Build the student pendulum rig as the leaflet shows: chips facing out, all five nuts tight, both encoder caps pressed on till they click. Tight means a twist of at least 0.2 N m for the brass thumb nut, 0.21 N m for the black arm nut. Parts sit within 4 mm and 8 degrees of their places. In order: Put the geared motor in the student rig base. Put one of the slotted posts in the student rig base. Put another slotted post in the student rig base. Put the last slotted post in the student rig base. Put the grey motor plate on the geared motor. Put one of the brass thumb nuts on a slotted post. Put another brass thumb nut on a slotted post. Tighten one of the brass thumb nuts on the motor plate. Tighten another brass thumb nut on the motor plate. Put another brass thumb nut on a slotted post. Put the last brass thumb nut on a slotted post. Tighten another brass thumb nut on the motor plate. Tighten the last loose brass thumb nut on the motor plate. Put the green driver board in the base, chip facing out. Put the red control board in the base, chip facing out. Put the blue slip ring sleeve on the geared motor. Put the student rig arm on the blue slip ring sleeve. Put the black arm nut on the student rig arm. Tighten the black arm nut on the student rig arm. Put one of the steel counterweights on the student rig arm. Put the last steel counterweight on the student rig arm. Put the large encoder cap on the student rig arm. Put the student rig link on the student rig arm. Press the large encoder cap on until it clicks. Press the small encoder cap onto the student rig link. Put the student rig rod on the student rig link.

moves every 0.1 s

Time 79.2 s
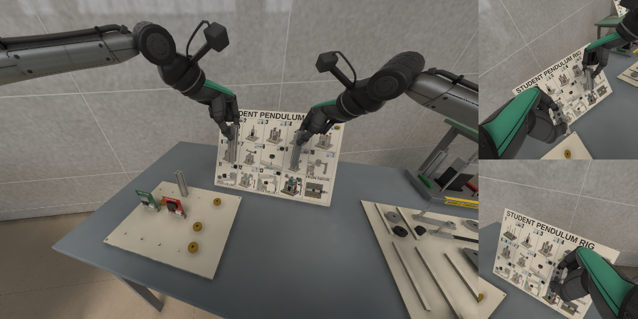C535 R545551349458590508517499599006t516533624i516562626m506545563r490543556l478542551e611538259 L498544338524596487454500411007t516469624i516440625m506455563r489457556l478459551e402509275 E506521

R552484501500498500500e514496482 L553499486502504503500
R552484501e513496482 L553501487502504503500
R552483501500498500500 L553503487502504503500
R552483501 L552509486501504503500
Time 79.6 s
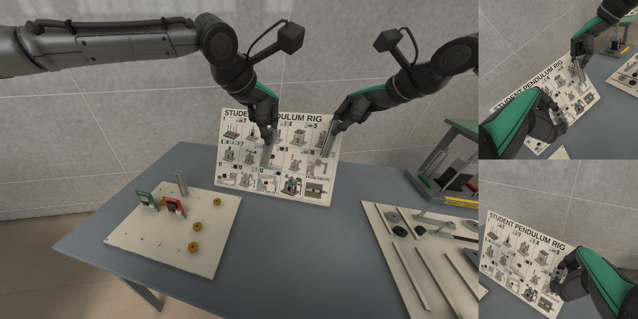C535 R567544350457590507514499599006t516533624i516562626m506545563r490543556l478542551e616536251 L520545333519598488449499414007t516469624i516440625m506455563r489457556l478459551e418503282 E506521

R551484502500498500500 L549517487501504502500
R551484502 L540528490501503502500t501485495
R551484502500498500500 L529536492501502502500e525504508
R550483501 L520536494501502501500e518505506
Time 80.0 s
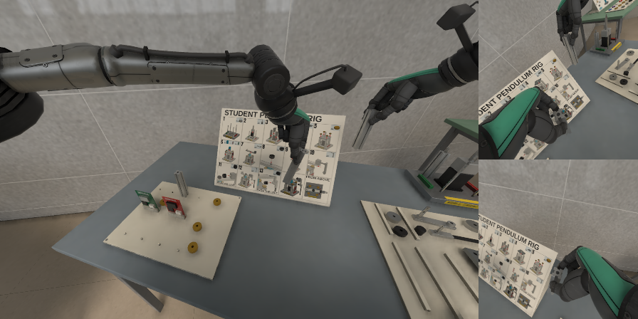C535 R589538350457590506512499599006t516533624i516562626m506545563r490543556l478542551e618535249 L535558329515598488445498416007t516469624i516440625m506455563r489457556l478459551e432504287 E506521

R547484501500499499500 L513528496
R540486501500499499500 L506516497
R530490501
R516494500 L499500500501500500500
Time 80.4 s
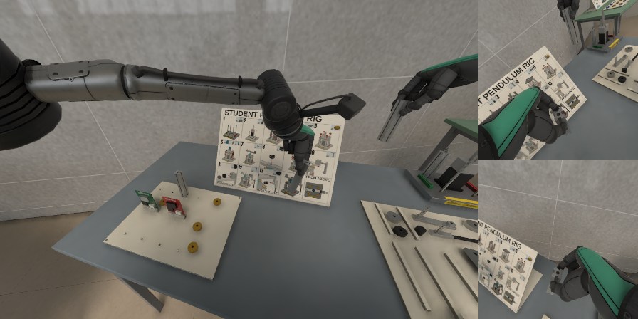C535 R605533351457590505511500599006t516533624i516562626m506545563r490543556l478542551e616532251 L538564328515598489444499417007t516469624i516440625m506455563r489457556l478459551e435506288 E506521

hold
Rt503514495i501484494
R500499500
hold
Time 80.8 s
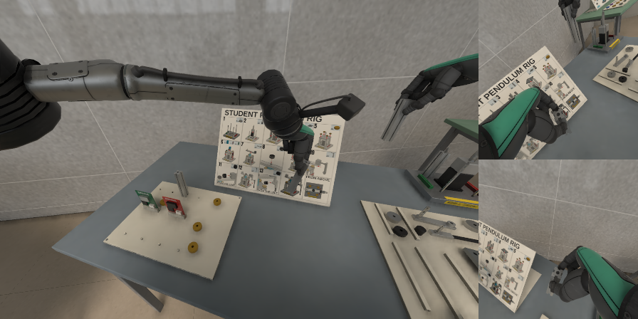C535 R606533351458590505511500599006t517532624i515562625m506545563r490543556l478542551e616531251 L538564328515598489444499417007t516469624i516440625m506455563r489457556l478459551e435505288 E506521

hold
R499499499501499500500 B502495498
B505485496
B508474493
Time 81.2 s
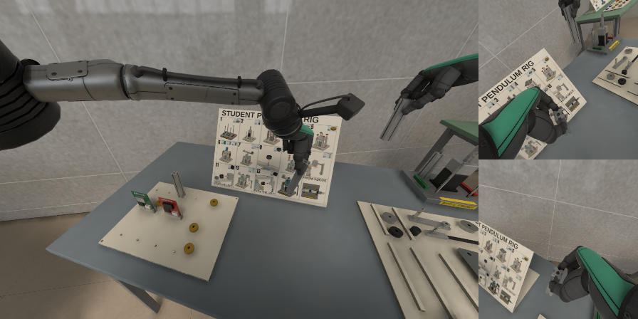C535 R605532351458591506510498599006t517532624i515561625m506545563r490543556l478542551e616532251 L538563328515598489445500417007t516469624i516440625m506455563r489457556l478459551e435506288 E506521

Rt500515495i502486495 B511464489
B514455486
B516448484
B518442482
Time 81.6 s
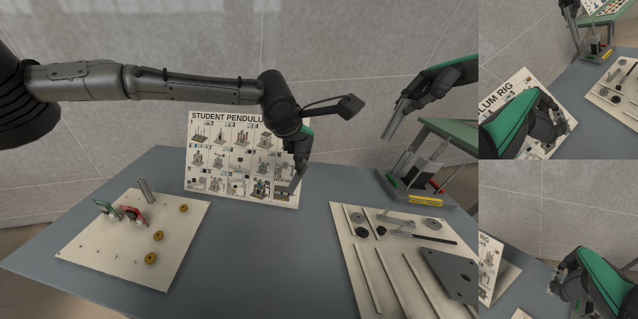C535 R605533351458590505510499599006t516532624i515562625m506545563r490543556l478542551e613532251 L538564328515598489445499417007t516469624i516440625m506455563r489457556l478459551e432506287 E506521

Lt500485495 B519438481
R502500500 B520435480
B520435480
B520437481
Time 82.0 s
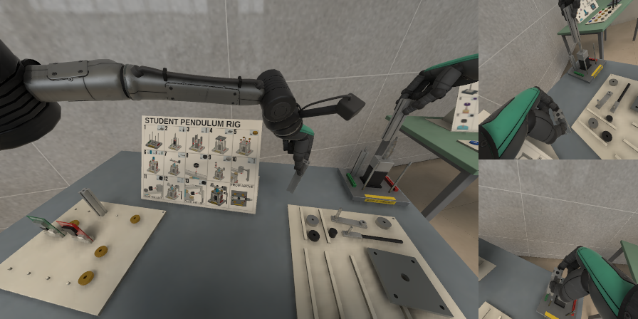C535 R606533351457590505510499599006t516532624i515562625m506545563r490543556l478542551e612531251 L538564328514598489444499417007t514469624i516440625m506455563r489457556l478459551e431505287 E506521

B519440482
B517445483
B515453485
B512461488
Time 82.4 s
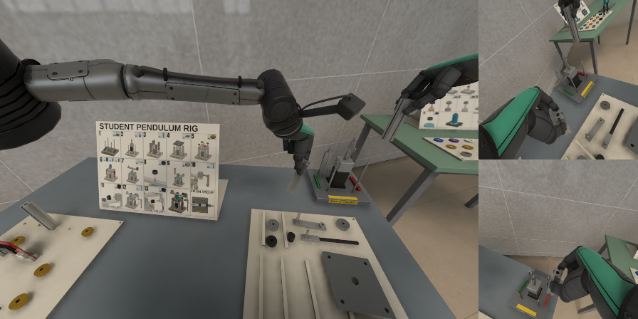C535 R606533351457590505510499599006t516532624i515562625m506545563r490543556l478542551e613532251 L538564328514598489444499417007t514469624i516440625m506455563r489457556l478459551e432505287 E506521

B509471491
B506481494
hold
Rt500515496i503485495
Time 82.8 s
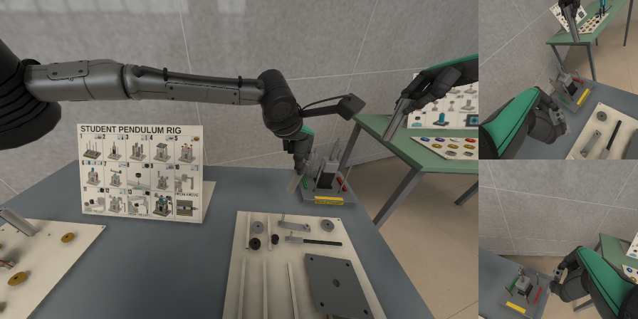C535 R606533351457590505510499599006t516532624i515562625m506545563r490543556l478542551e615531251 L538564328514598489444499417007t514469624i516440625m506455563r489457556l478459551e435505288 E506521

hold
hold
hold
hold
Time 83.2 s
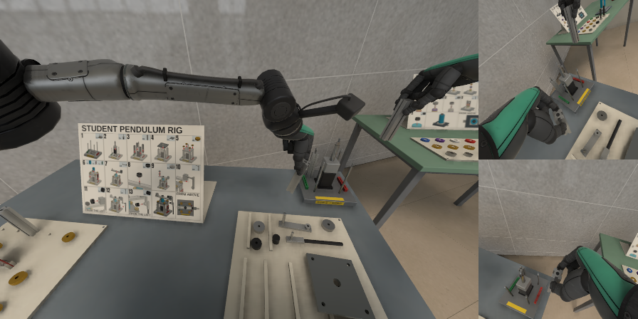C535 R605533351458590505510499599006t515532624i516562625m506545563r490543556l478542551e616532251 L538564328514598489445499417007t514469624i516440625m506455563r489457556l478459551e435505288 E506521

hold
hold
R492503506 L500504511
R484508513 L502510525
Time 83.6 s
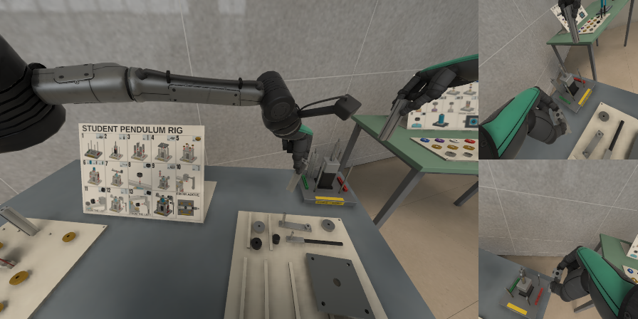C535 R604534353458590506510499599006t515532624i516562625m506545563r490543556l478542551e616532252 L538565331514598489444499417007t514469624i516440625m506455563r489457556l478459551e436506289 E506521

R476514521499500500500 L503516538t502485496
R472516526 L502519545501499500500e518520509
R470518527 L502520548e521521508
R472519524500501499500 L503519547
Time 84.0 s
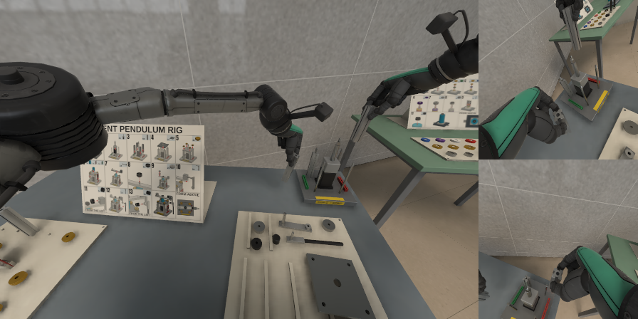C535 R592541363458591504510500599006t515532624i516562625m506545563r490543556l478542551e610533259 L539573350514598489445499417007t514469624i516440625m506455563r489457556l478459551e443515292 E506521

R481522515t503515495 L503517540
R490519507 L502511531
R497513501 L501506517
hold
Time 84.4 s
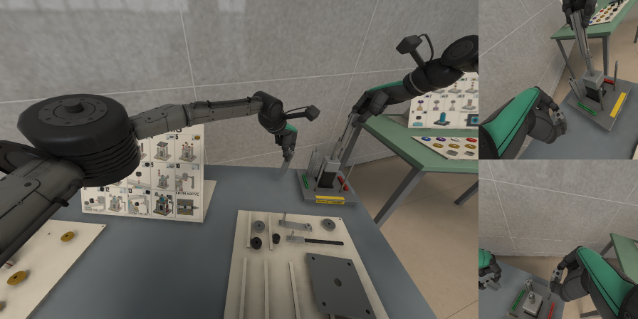C535 R588548366458591505511500599006t516532624i516562625m506545563r490543556l478542551e608536261 L540577360514598489445499417007t514469624i516440625m506455563r489457556l478459551e451523294 E506521

R500499499
hold
L500499500501500500500
R500500501 L500499500
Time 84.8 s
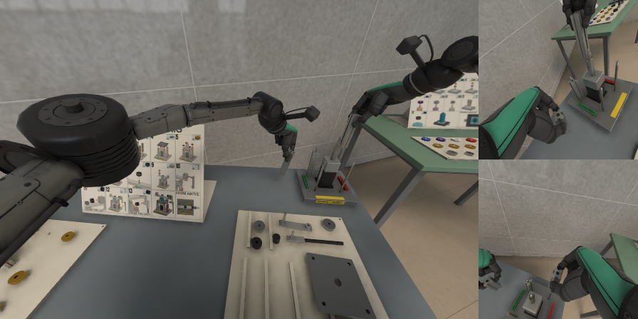C535 R588548366458591505511500599006t516532624i516562625m506545563r490543556l478542551e609536261 L540577360514598490445500417007t514469624i516440625m506455563r489457556l478459551e451523294 E506521

R501501501500501499500
R501501501500502498500
R501501501500502498500 Lt503485495
R501503500500502498500
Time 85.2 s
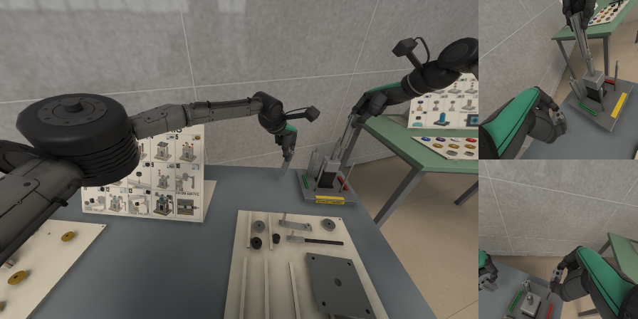C535 R589549367461592506513499599006t516532624i516562625m506545563r490543556l478542551e608536261 L540577361514599491445500417007t515469624i516440625m506455563r489457556l478459551e451523294 E506521

R500506500
R500508500
R500507500e502499496
R500504499e502497498
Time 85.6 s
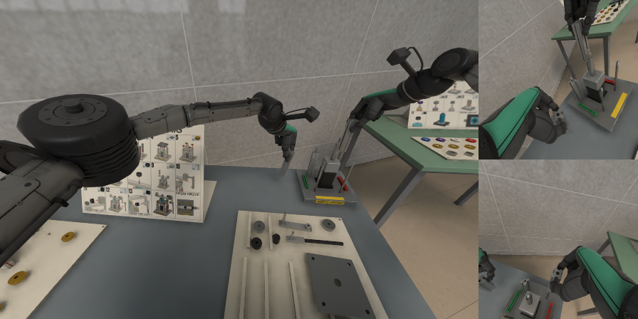C535 R589553367461592506514499599006t516532624i516562625m506545563r490543556l478542551e609537260 L540578361514599491445500417007t516469624i516440625m506455563r489457556l478459551e451524294 E506521

Re501498499
hold
hold
hold
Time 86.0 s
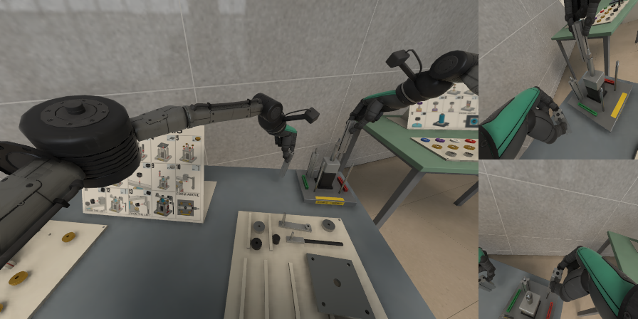C535 R589553367461592506514500599006t516532624i516562625m506545563r490543556l478542551e609537260 L540578361514599490445500417007t516469624i516440625m506455563r489457556l478459551e451524294 E506521

hold
R500498499
R500498499
R500498499
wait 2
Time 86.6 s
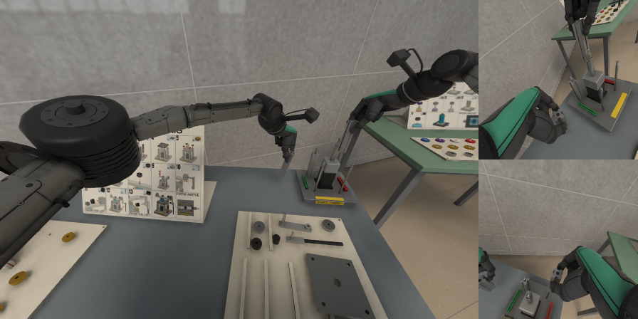C535 R589553367461592506514499599006t516532624i516562625m506545563r490543556l478542551e609537260 L540578361514599491445500417007t516469624i516440625m506455563r489457556l478459551e451524294 E506521

hold
R500509499
R500520500
R501531500
